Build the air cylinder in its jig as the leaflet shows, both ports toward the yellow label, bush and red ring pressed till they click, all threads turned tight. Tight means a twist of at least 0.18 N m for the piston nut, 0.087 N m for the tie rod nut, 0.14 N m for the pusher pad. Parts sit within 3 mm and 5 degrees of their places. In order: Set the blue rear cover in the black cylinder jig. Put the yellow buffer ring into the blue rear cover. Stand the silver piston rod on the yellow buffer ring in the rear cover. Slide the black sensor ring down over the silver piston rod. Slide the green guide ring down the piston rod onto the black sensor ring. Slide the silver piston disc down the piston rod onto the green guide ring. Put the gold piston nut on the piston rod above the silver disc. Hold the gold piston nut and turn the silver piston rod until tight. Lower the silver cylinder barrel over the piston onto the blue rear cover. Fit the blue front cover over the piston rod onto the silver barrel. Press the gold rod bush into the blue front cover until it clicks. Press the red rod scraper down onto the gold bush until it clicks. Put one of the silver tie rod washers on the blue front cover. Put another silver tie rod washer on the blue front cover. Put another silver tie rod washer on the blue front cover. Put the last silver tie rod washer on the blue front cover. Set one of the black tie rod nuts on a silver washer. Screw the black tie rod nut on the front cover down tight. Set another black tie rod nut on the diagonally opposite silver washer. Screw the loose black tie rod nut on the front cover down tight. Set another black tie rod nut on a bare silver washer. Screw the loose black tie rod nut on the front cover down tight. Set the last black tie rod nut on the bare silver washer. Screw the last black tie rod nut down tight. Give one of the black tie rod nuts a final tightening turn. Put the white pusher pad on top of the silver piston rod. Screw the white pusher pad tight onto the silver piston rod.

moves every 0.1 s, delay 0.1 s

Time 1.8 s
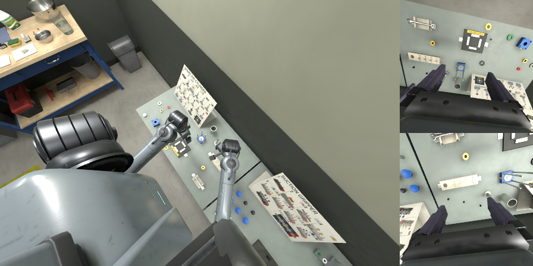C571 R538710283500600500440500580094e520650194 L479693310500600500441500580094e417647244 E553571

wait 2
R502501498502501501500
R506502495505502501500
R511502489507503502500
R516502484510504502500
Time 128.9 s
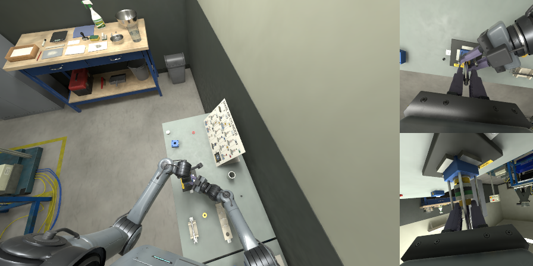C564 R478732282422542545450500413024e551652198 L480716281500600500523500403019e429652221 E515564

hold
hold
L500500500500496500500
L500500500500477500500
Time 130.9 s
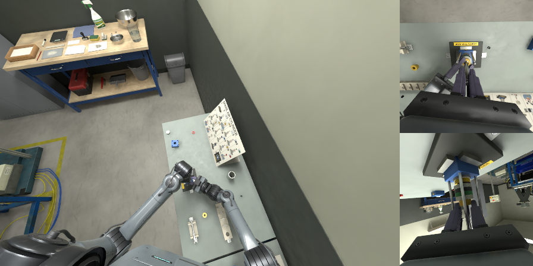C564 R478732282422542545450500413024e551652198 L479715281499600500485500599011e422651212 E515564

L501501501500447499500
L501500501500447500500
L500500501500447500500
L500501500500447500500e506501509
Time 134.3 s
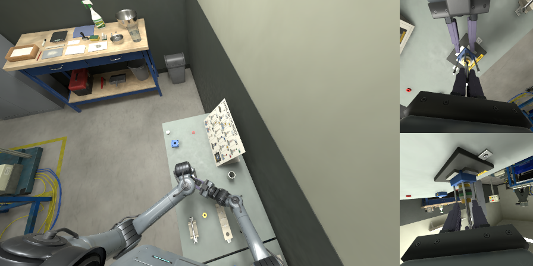C564 R490732274422542545450500413028e559652189 L480716281500600500428500431011e430652218 E515564

R503500498
hold
hold
R495500504
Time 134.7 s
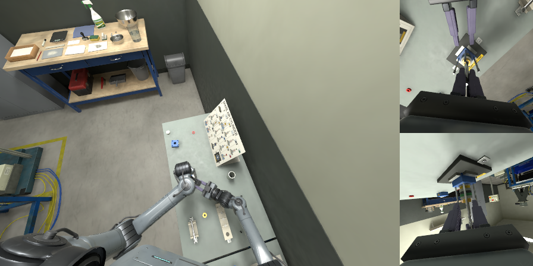C564 R493732273422542545450500413028e561651188 L480716281500600500428500431011e430652218 E515564

R488500507
R483499510
R480500511
R479500513
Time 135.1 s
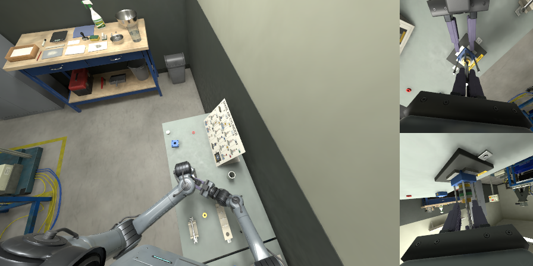C564 R488732275421542545450500413028e558652191 L480716281500600500428500431011e430652218 E515564

R479499512
R483500510
R487501508
R492500504
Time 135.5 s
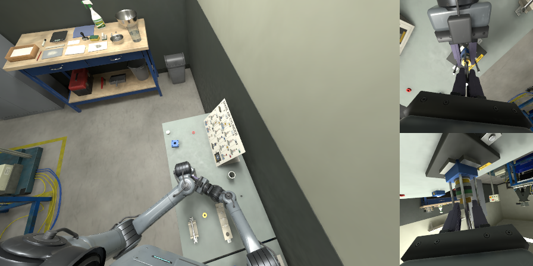C564 R480732281421542545450500413028e553652197 L480716281500600500428500431011e430652218 E515564

hold
hold
R501500500500501500487
hold
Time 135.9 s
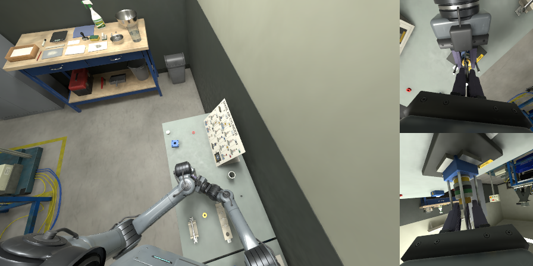C564 R478732282421542545450500413028e551652198 L480716281500600500428500431011e430652218 E515564

R500500500
hold
hold
hold
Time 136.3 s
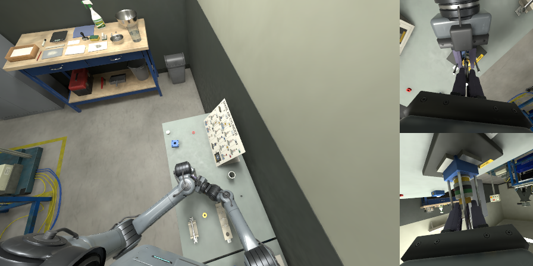C564 R478732282422542546449500414024e551652198 L480716281500600500428500431011e430652218 E515564

L500500500500500500510
L500500500500500500508
hold
hold
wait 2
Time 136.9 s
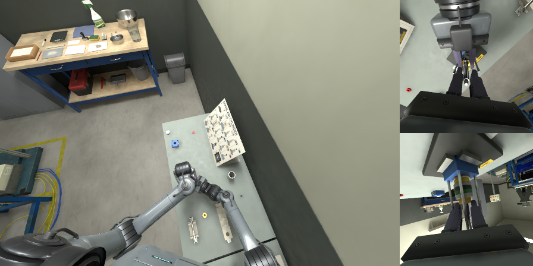C564 R478732282422542546449500414024e551652198 L480716281500600500428500431021e430652218 E515564

L500500500500504500500
L500500500500523500500
L500500500500544500500
L500500500500553500500
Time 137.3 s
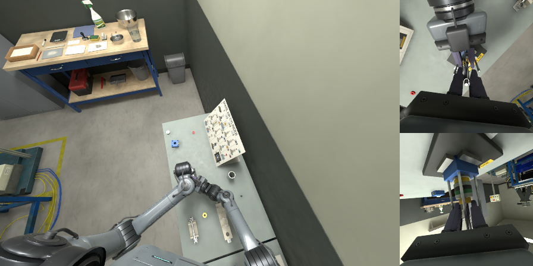C564 R478732282422542546449500414024e551652198 L480716281500600500418500442019e429652217 E515564

L499500500500554500500
L500500500500553500500
L500500499500553500500
L500500500500554500500
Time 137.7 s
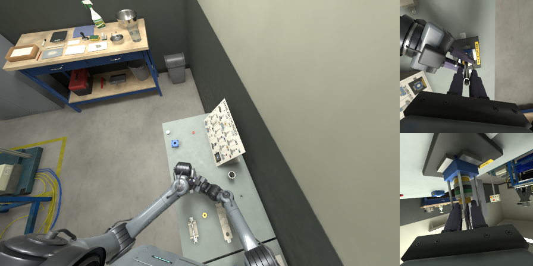C564 R478732282422542546449500414024e551652198 L480716281499600500402499520019e424651215 E515564

L500500501500554499500
L500500500500554499500
L500500499500553500500
L500500500500553500500
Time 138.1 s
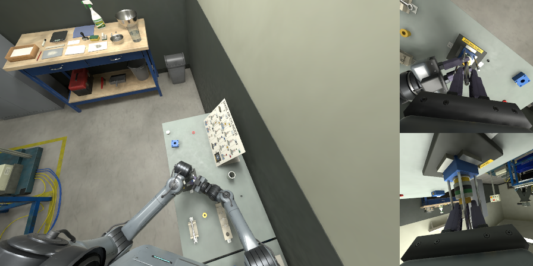C564 R478732282422542546449500414024e551652198 L480716281500600500449500586019e423651212 E515564

L500500500500553500500
L501500500500554500500
L500500500500550500500
L500500500500530500500
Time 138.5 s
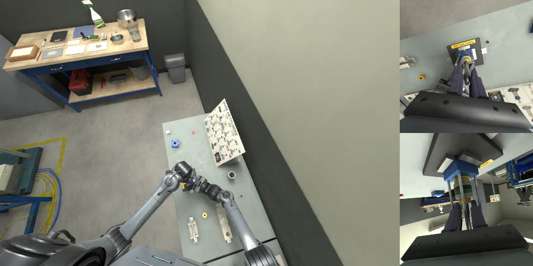C564 R478732282422542546449500414024e551652198 L480716281500600501529500596019e422651212 E515564

L500500500500510500500
hold
L500500500500500500481
hold
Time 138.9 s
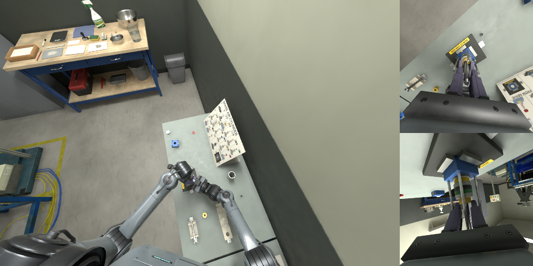C564 R478732282422542546449500414024e551652198 L480716281500600501554500584019e422651212 E515564

hold
hold
hold
hold
L500500500500496500500
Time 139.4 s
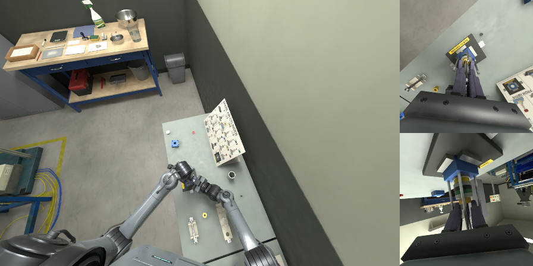C564 R478732282422542546449500414024e551652198 L480716281500600501554500584011e422651212 E515564

L500500500500477500500
L500500500500456499500
L500500500500446499500
L500500500500445500500
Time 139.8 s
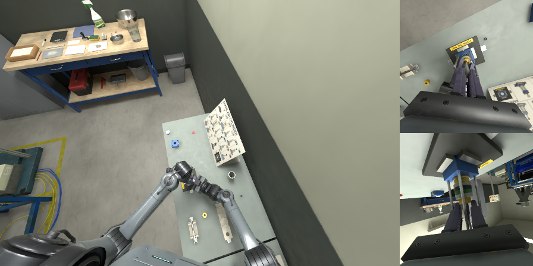C564 R478732282422542545450500413024e551652198 L480716281500600500522500597011e422651211 E515564

L500500500500445501500
L500500500500446500500
L500500500500446500500
L500500500500445500500
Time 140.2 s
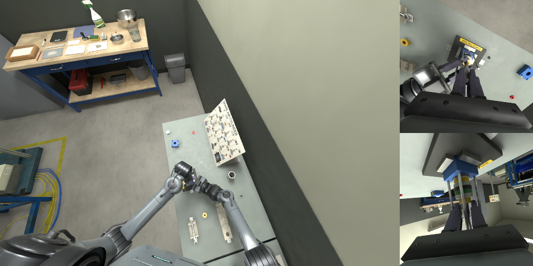C564 R478732282421542545450500413024e551652198 L480716281500600501444499583011e422651212 E515564

L500500500500446500500e508501508
L500500500500445500500
L501500500499445500500
L500500500499447500500
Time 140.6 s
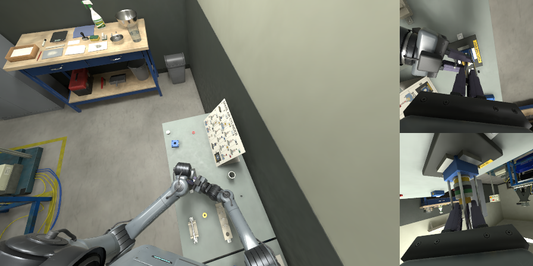C564 R478732282422542545450500414024e551652198 L480716281500600501401500514011e425651215 E515564

L500500500500452500500
L500500500500460500500
L500500500500472500500
L500500500500483500500
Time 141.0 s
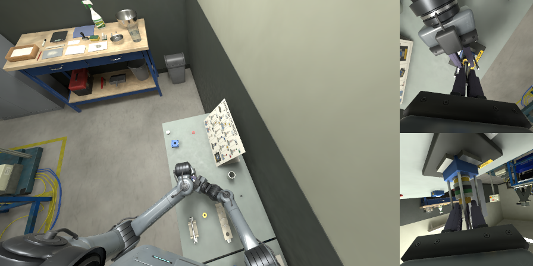C564 R478732282421542545450500413024e551652198 L480716281500600500416500446011e429652217 E515564

L500500500500491500500
L500500500500494500500
hold
hold
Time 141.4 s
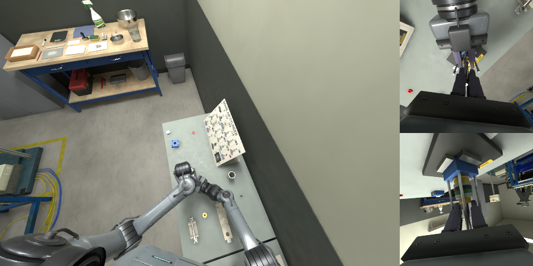C564 R478732282422542545450500414024e551652198 L480716280500600500427500431011e431652217 E515564

R500500501500500500510
R500500501500500500506
hold
R500500500
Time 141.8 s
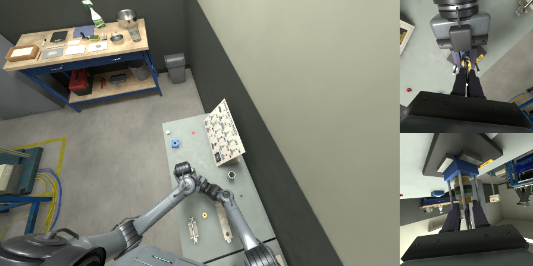C564 R478732282422542545450500414033e551652198 L480716281500600500428500431011e431652217 E515564

hold
hold
hold
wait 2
R508500495e502501492
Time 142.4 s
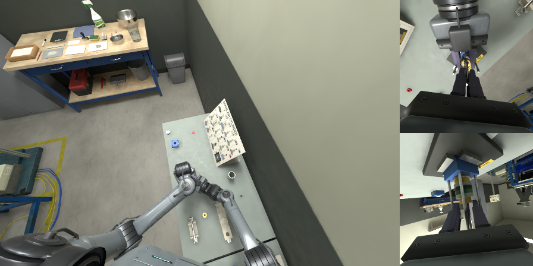C564 R478732282422542546450500414030e551652198 L480717280500600500428500431011e431652217 E515564

R517500490
R525501485
R528500484
R525500485
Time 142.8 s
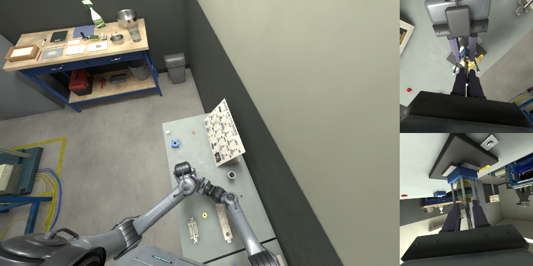C564 R485732278422543546450500414030e555652193 L480716280500600500428500431011e430652218 E515564

R520500489
R510500494
R503500498
hold
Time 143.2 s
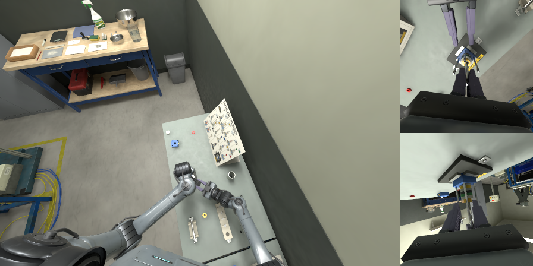C564 R493732273422543546450500414030e560652188 L480716280500600500428500431011e430652218 E515564

hold
R500500500 L500500501500500501511
hold
L499500500500500500500
